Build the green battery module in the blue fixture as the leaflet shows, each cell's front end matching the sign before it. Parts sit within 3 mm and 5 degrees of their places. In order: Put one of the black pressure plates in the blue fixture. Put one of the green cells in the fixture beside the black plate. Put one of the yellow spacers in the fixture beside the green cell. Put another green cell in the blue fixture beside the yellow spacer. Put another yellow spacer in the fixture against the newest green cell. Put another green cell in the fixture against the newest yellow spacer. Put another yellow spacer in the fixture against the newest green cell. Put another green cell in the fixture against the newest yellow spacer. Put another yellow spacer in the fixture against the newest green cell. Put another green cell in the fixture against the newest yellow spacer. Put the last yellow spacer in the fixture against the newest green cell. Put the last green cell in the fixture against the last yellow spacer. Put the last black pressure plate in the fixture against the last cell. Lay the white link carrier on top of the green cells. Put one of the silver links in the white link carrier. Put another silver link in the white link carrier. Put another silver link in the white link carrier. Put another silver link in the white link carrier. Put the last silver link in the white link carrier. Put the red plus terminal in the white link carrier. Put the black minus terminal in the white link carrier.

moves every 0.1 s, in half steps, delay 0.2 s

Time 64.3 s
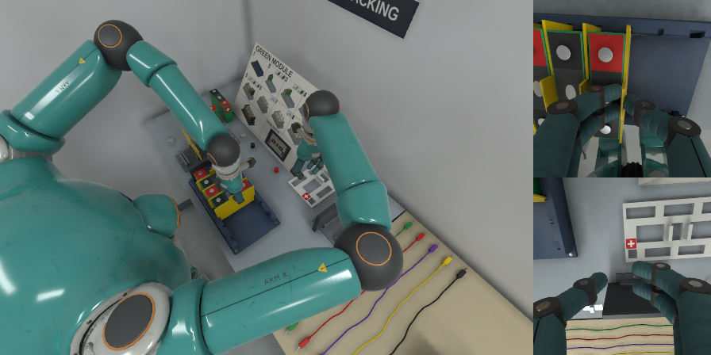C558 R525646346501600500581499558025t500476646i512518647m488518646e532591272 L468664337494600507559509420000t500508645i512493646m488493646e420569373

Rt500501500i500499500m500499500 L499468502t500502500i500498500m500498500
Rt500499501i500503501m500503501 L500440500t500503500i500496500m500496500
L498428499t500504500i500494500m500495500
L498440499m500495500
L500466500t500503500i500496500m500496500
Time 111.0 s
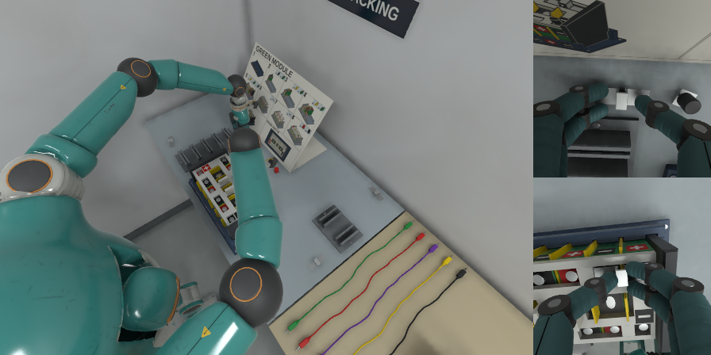C558 R485661335502600499554499416007t500487645i512512646m488512646e490598261 L467689421499600500559500419023t500520645i512480646m488480646e412596385

Lt500499500i500502500m500502500
Lt500501501i500500501m500500501
Rt500506498i500496499m500495499
Rt500502499i500499499m500498499 L500500500500498500500t500498500i500502500m500501500
R502500501t500499500i500501500m500501500 L500498500t500495499i500503500m500503500
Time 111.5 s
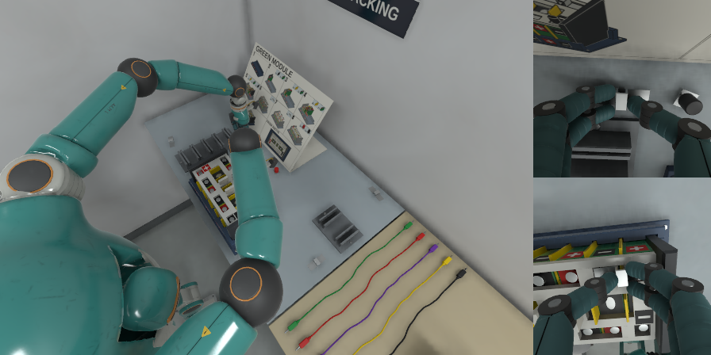C558 R485661335502600499554498416007t500487645i512511646m488512646e490598261 L467689421499600500559500419011t500514643i512485645m488485645e412596385

Rt500498500i500502500m500502500 L500498500500498500500i500504499
Rt500497500i500504500m500504500 Lt500495499i500504499m500504499
Rt500496500i500505500m500505500 L500500500i500505499m500504499
R500498500 Lt500497499i500504499
R503480497500496500500i500503500m500503500 Lt500498500i500503500m500503500
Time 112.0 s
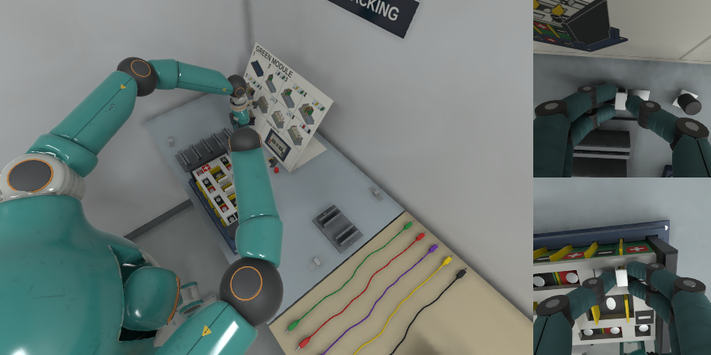C558 R485661335502600499554499416014t500484645i512515646m488515646e490598261 L467689421499600500560500420008t500512643i512487645m488486645e412596385

R509462492500490500500t500498500 L500496500
R531464474500470500500 L500470497t500497499
R554478454500450500500i500501500 L499440489t500496499i500503499m500503499e484456500
R568490440502436501500 L502414467m500504499e472436499
R575500436500430503500 L505406443e463432497
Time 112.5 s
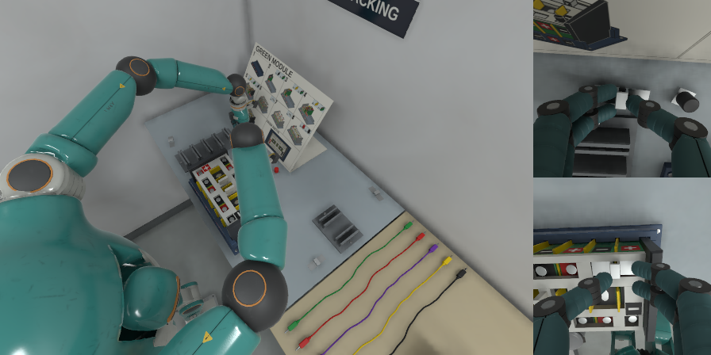C558 R490655331502600500567498426020t500481645i512518646m488518646e496594255 L467685420499600500560500420009t500512644i512487646m488487646e410591385

R575512436499428502500 L505416422t500495499i500504499e461438495
R574516437498426499500 L504428408t500494498i500505499m500505499e466446494
R575524436500426500500 L505444395t500493497i500506498m500505498
R578526435500426500500 L507452389m500506498
R577538437500428500500 L507464383497500500500i500506498
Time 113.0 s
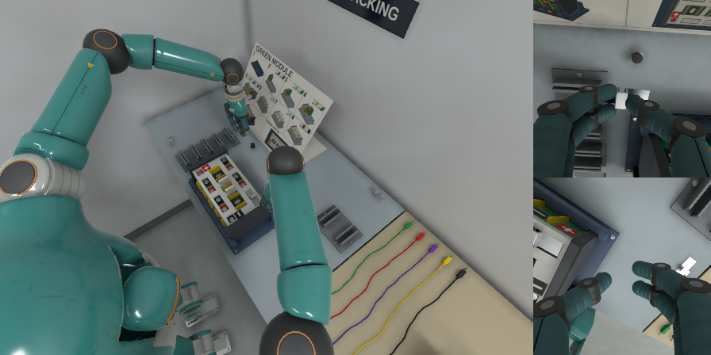C558 R512657312501600500599499490021t500480645i512518646m488518646e509597238 L468661398500600500560501420008t500512645i512487646m488487646e400575384

R574548440501428498500 L507472383t500495498i500505498m500505498
R569564443501432498500 L508482382t500494498i500506498m500506498e516474488
R559576448500442500500 L506490381499502502500t500495498i500504498m500505498
R539572465500462500500 L507500389
R519554485500482500500 L507510405i500504499
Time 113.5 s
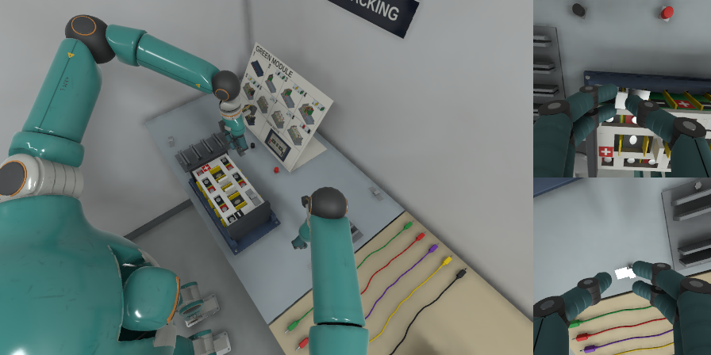C558 R529670297501600500589499546021t500480645i512518646m488518646e514605224 L470655369500600500560500420007t500512644i512487646m488487646e402569381

R504530498498492499500 L503522439
L499530470
L499522492498500499500
R500500500 L500508497
hold
